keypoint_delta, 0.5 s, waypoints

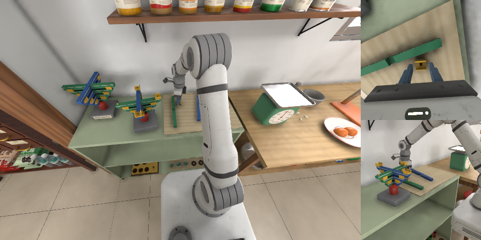R -8 568 623, 0 100 0, 18 0 98, 42. Base. Camera 610, 0 78 62, 100 0 0

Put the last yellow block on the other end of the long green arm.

R500519499500501501500501501 B500500500
